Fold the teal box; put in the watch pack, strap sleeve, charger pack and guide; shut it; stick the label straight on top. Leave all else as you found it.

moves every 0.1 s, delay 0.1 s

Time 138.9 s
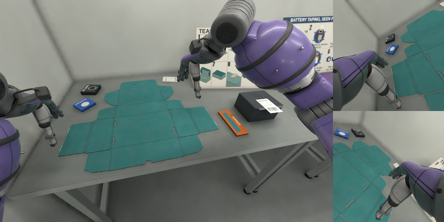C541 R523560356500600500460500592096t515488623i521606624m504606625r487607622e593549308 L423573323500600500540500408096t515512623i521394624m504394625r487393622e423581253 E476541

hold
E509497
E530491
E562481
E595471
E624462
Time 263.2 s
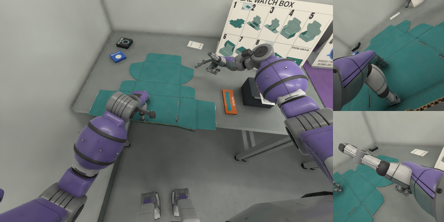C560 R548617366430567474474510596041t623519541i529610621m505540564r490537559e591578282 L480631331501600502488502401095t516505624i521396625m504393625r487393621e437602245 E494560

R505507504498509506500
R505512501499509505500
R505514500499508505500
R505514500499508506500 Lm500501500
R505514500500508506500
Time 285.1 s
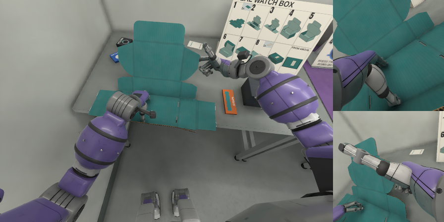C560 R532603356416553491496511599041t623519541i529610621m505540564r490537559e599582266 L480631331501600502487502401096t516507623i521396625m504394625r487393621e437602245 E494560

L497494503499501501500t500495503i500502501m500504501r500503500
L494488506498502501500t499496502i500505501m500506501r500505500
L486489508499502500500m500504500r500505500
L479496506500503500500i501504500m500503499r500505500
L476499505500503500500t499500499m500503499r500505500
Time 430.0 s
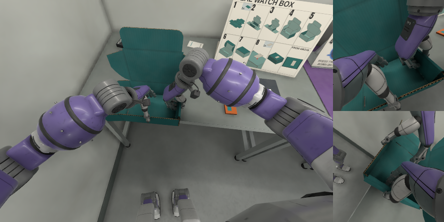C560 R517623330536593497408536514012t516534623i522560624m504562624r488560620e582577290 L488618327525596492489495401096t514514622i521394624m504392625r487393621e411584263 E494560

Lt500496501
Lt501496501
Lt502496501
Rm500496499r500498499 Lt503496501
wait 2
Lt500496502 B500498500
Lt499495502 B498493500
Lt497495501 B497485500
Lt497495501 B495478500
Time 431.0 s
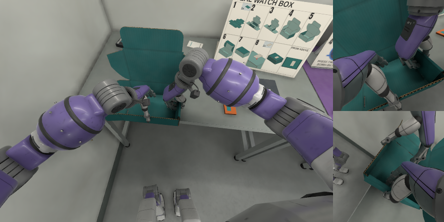C560 R517623329536593496408537514012t516535623i522560624m504562624r488560620e582577290 L488618327526596492488495401096t516515622i521394624m504392625r487393621e411584263 E494560

Lt498495500 B494473500
Lt499495501 B493469500
Lt501496502 B493467500
Lt503496502 B494469500
Lt505496501 B494471500
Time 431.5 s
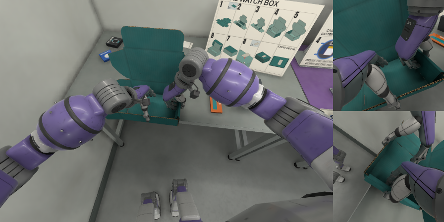C560 R516623330536593496408536514011t516535623i522560625m504562624r488559620e580577290 L487618327525596493489495401096t513513623i521394624m504392625r487393621e409584263 E494560

Lt505496500 B495476500
Lt504496501 B496483500
B498491500
L498500501t499496502
L498500501500500500500t496495502
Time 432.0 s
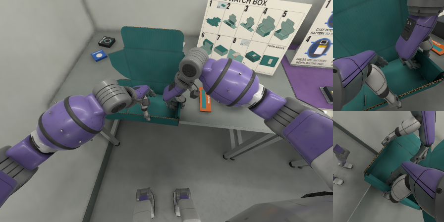C560 R516623330536593496408536514011t516534623i522560625m504562624r488559620e582577290 L487618327525597493489496401096t517512623i521394624m504392625r487393621e410584263 E494560

Lt495495501
Lt495495500
Lt495494500
Lt497495501
Lt500496502
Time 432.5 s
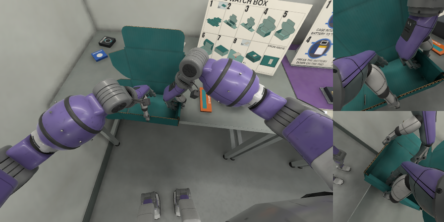C560 R517623329536593496408537514011t516535623i522560625m504562624r488559620e582577290 L487618327525597493489495401096t513511623i521394624m504392625r487393621e411584263 E494560

Lt503496502
Lt505496501
hold
R500500500500500500500 L497500498
L491500493
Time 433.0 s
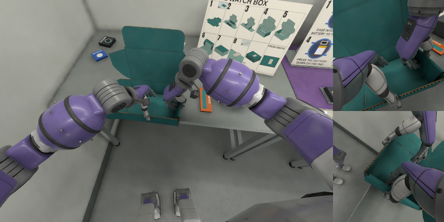C560 R517623329535594496408535514011t516535623i522560625m504562624r488559620e583577290 L487618327525597493489496401096t517510623i521394624m504392625r487393621e411583263 E494560

L483501492t500496502
L475502496500501501500t497498501
L470502502500502502500t494503499
L468502504500503503500
L468502505500503502500t496504499
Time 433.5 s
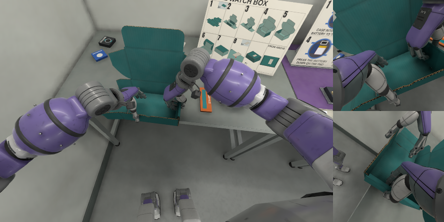C560 R517623329535594496407535514011t516535623i522560625m504562624r488559620e583577290 L475619326523597493487496401096t514508624i521394624m504392625r487393621e403579258 E494560

L467502506500503502500
L469502505500502502500
L470501505500501502500
L473501504500500502500
L471501505
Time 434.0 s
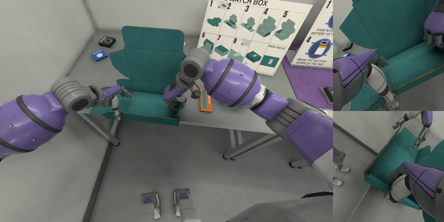C560 R517623329535594496407535514011t516535623i522560625m504562624r488559620e583577290 L459619329519598492483495402096t511511623i521394624m504392625r487393621e394571254 E494560

L471501504500500502500
L472501504
L477501503500500501500
L488501501
hold
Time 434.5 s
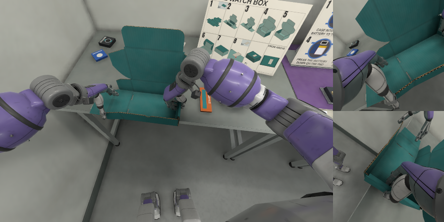C560 R517623329535594496407535514011t516535623i522560625m504562624r488559620e583577290 L445620331517598492483495402096t511511623i521394624m504392625r487393621e389565250 E494560

hold
Lt502489501
Lt504480503
Lt505470503
Lt507468501
Lt509469498
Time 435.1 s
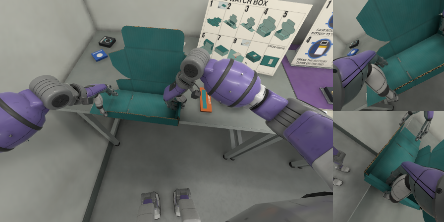C560 R517623329535594496407535514011t516535623i522560625m504562624r488559620e583577290 L445620331516598492483495402081t515489626i521394624m504392625r487393621e389565250 E494560

Lt511470494
Lt511470490
Lt507476490
Lt502491495
Ri498481492m500496499r500499500 Lt497513503
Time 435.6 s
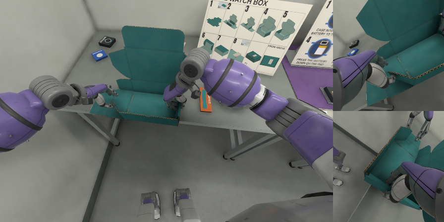C560 R517623329535594496407535514011t516535623i522560625m504562624r488559620e583577290 L445620331516598492483495402041t527449618i521394624m504392625r487393621e389565250 E494560

Lt493526508
Lt492531508
Lt491532504
Lt493518501
Lt497497500
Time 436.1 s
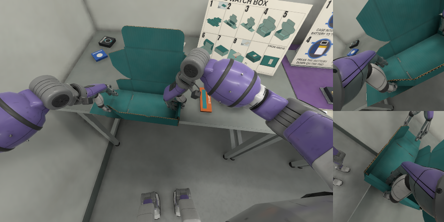C560 R517623329535594497407535514011t516535623i523560624m504562625r488559620e583577290 L445620331516598492483495402072t519480626i521394624m504392625r487393621e389565250 E494560

L503500503t500485499
L508500508500499501500t502484499
L513500511t501490499
L515500510t502489498e509507514
L517501508t503488497
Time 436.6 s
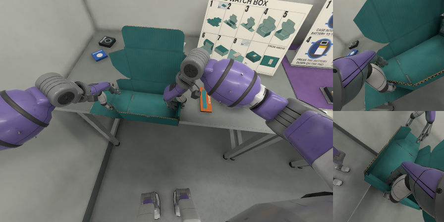C560 R517623329535594497407535514011t516535623i523560624m504562625r488559620e583577290 L449620334516598492484495401065t516473625i521394624m504392625r487393621e392568255 E494560

L518500506t505487497
L520500503t505490497
L520499501t504494497
L519500499t502502499
L516500497t500510501
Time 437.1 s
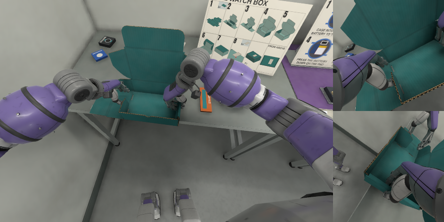C560 R517623329535594497407535514011t516535623i523560624m504562625r488559620e583577289 L459620336516598492484495401051t521460621i521394624m504392625r487393621e397572259 E494560

L515501494t499516502
L515501491t498519503
L513500491t498517502
L510500492t499510502
L508500492t500498502
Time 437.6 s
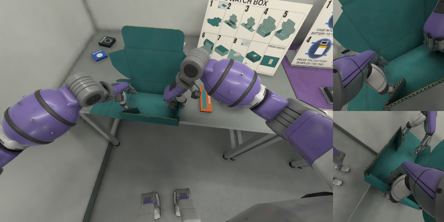C560 R517623329535594497407535514011t516535623i523560624m504562625r488559620e583577289 L467620332516598492484495401071t518480624i521394624m504392625r487393621e400575260 E494560

L507500491t502487501
L505500492
hold
hold
hold
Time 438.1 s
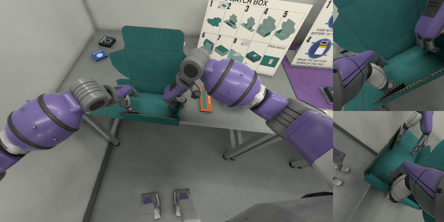C560 R517623329535594497407535514011t516535623i523560624m504562625r488559620e583577290 L469620329516598492484495401060t519468625i521394624m504392625r487393621e400576259 E494560

hold
L497499506
L493498511
L491498513500501499500
Rt501530485i497480491m500495498r501499500 L489499512
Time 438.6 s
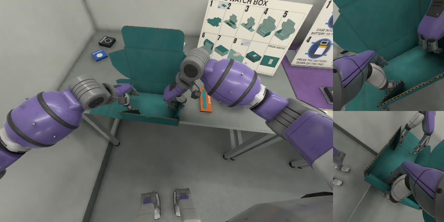C560 R517623329535594497407535514011t516535623i523560624m504562625r488559620e583577290 L468620331516598492484495401059t519467625i521394624m504392625r487393621e400576260 E494560

L482499509501500498500
L476500506501499496500
Rt503530486i500482493 L473501504500500495500
L473502504500500495500
L473503506500499495500
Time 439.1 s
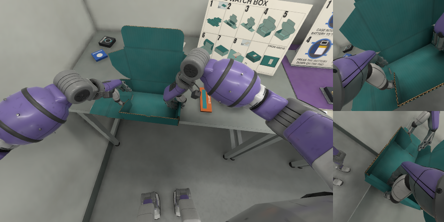C560 R517623329535594496407535514011t514535623i519560624m504562624r489559620e583577290 L458619336521598492483496402059t519467625i521394624m504392625r487393621e396571257 E494560

L474504507501499494500
L474505507501500493500
L473506507501500493500
L473506508501499494500
L477505509500499494500e496494500
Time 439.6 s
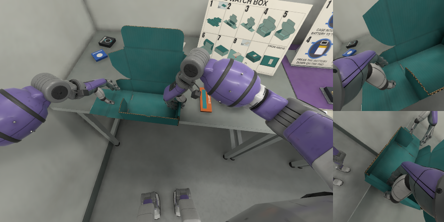C560 R517623329535594496407535514011t514535623i520560624m504562624r489559620e583577290 L443622340533594494483499401059t519467625i521394624m504392625r487393621e390566252 E494560

L485505513500499495500
L493504518500500496500
L498504520500500497500
L499502522500500497500
L503502523
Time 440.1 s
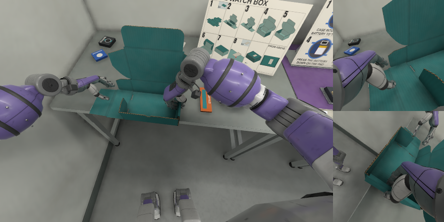C560 R517623329535594496407535514011t514535623i520560624m504562624r489559620e583577290 L438624348541591493484500401059t519468625i521394624m504392625r487393621e394568258 E494560

L507501524
Rt505530486 L512500514
L516499503
L517500498
L517500498
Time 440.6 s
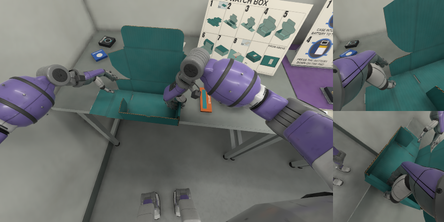C560 R517623329535594496407535514011t514535623i520560624m504562624r489559620e583577289 L443624356542591493484500401059t519468625i521394624m504392625r487393621e398570264 E494560

L510500499
hold
L500500500
hold
L500500499
L499500495
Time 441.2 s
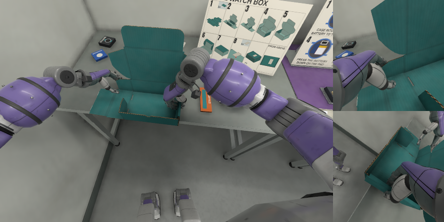C560 R517623329535594496407535514011t514535623i520560624m504562624r489559620e583577290 L447624355542591494484500401059t519468625i521394624m504392625r487393621e399571264 E494560

L498500490499499500500
L498499487
L498500486
L498499488499500500500
L499499488498501501500
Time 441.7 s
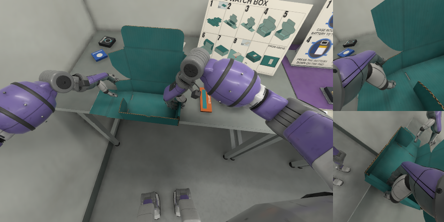C560 R517623329535594496407535514011t514535623i520560624m504562624r489559620e583577290 L446624349542591493485500401059t519468625i521394624m504392625r487393621e396570260 E494560

L500498489
L500498489498501501500
L501496490496502502500
L503495490495503503500
L504495491495502503500
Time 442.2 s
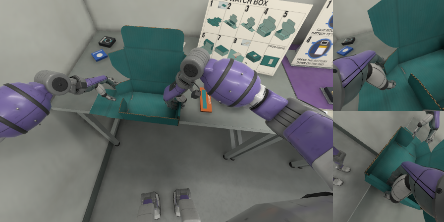C560 R517623329535594496407535514011t514535623i520560624m504562624r489559620e583577290 L446622343538591488483494402060t519468625i521394624m504392625r487393621e393568258 E494560

L504495490495502503500
L505495491495503503500
L506494493495503504500
Rt506530486r499498499 L507494494495502504500
L507494493495502504500
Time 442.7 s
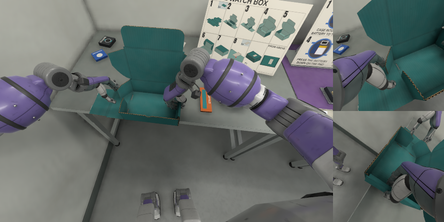C560 R517623329535594496407535514011t514535623i520560624m504562624r489559620e583577289 L449619338531592477479483404060t519468625i521394624m504392625r487393621e393566260 E494560

L508495494496502504500
L509497495496502504500
L510496495496502504500e503497510
L510496495496502504500
L510496496498501503500
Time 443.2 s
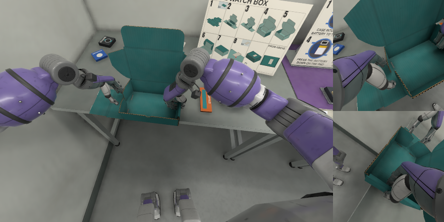C560 R517623329535594496407535514011t515535623i520560624m504562624r488559620e583577289 L453617335523592470478475406060t519468625i521393624m504392625r487393621e394565263 E494560

L511497497499501503500
L510498497499501503500
L511499497
L514500498501500503500
L517501499503500504500
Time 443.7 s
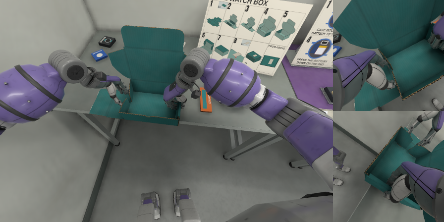C560 R517623329535594496407535514011t515535623i520560624m504562624r488559620e583577290 L458616333519593468479472406059t519467625i521394624m504392625r487393621e396565267 E494560

L519503500505499503500
L519505500508498501500
L518506502510498501500
L516505504511498501500i501499500
L515504506510499500500
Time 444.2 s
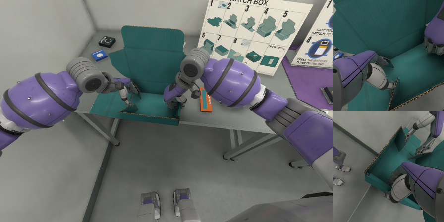C560 R517623329535594496407535514010t515535623i520560624m504562624r488559620e583577290 L468618334515597483483486402059t519468625i521395624m504392625r487393621e401571268 E494560

L512504507508499499500
L506502505
L502501502
L500500501
hold
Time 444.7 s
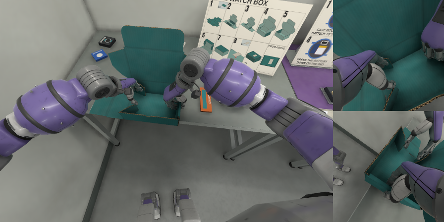C560 R517623329535594496407535514010t515535623i520560624m504562624r488559620e583577290 L472619337516598490484493402058t519468625i521395625m504393625r487393621e403573267 E494560

hold
L500500504
L500501507
L500501506
hold
L500500501
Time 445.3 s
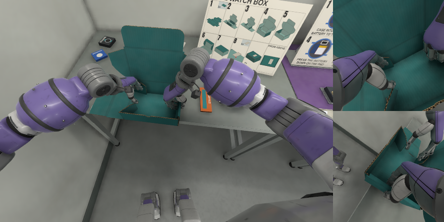C560 R517623329535594496407535514010t515535623i520560624m504562624r488559620e583577290 L472619338516598490484493402058t519468625i521395625m504393625r487393621e403573268 E494560

hold
hold
hold
L496498497
L493496493499501501500
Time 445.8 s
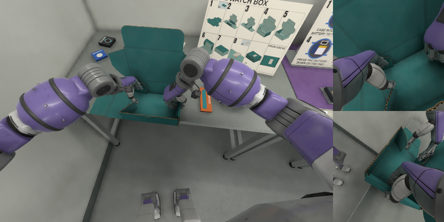C560 R517623329535594496407535514010t515535623i520560624m504562624r488559620e583577290 L472619339516598490484493402058t519468625i521395625m504393625r487393621e403573268 E494560

L491496491
L491497492498500501500
L491497492498500501500t501498500
L491496492t501496500
L491494494499500501500
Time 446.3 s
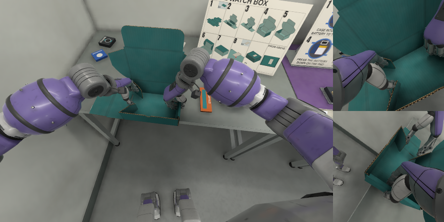C560 R517623329535594496407535514010t515535623i520560624m504562624r488559620e583577290 L467617335514598488483490402058t520467625i521395625m504392625r487393621e400571266 E494560

L491492497500500502500t501497500
L491489499500500502500
L491490499500499502500
L492490498
L493490498501499501500
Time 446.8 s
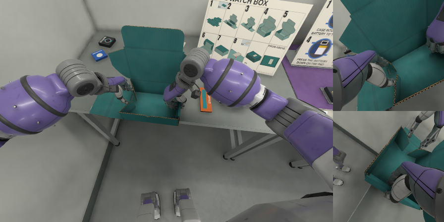C560 R517623329535594496407535514010t515535623i520560624m504562624r488559620e583577290 L462612333511599488484490402053t521462625i521395625m504392625r487393621e396567264 E494560

L499490497503498502500e496494499
L506488496505497502500
L510488495507497502500
Rt504529486i500483493r500499500 L511490495507497501500
L508493497
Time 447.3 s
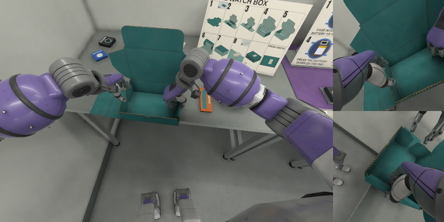C560 R517623329535593496408535514010t515535623i520560624m504562624r488559620e583577290 L463607331509599495488496401053t521462625i521395625m504392625r487393621e395566263 E494560

L503497499
hold
hold
L499499499502499501500t494531500i500515502m500521501r500517501
L498497498504498501500t494535500i500510501m500515501r500511501
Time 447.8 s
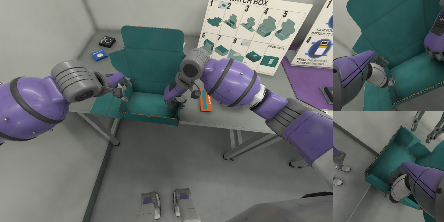C560 R517623329535593496408535514010t515535623i520560624m504562624r488559620e583577290 L465605330509600499490500400053t521462625i521395625m504392625r487394622e395567264 E494560

L498497498505498501500t495539499i500504500m500506500r500504500
L498497499505498501500t498527498i500492499m500489500r500490499
L499498499t500518497i500491499m500487499r500490499
Li500493499r500492499
Lt500504499i500496499
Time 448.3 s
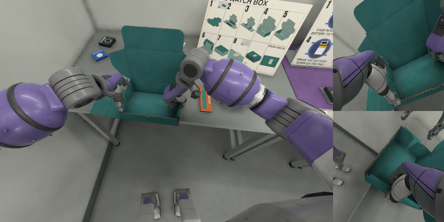C560 R517623329535593496408535514010t515535623i520560624m504562624r488559620e583577290 L464604330507600507493507400096t515510624i521397625m504395625r487396622e395567262 E494560

Lm500499500
hold
hold
hold
R499500500500500501500t502515495i500491498m500497499 L499504500501500500500
R499499500500500503500t500501500i500499500m500499500r500499500 L498508499502499500500
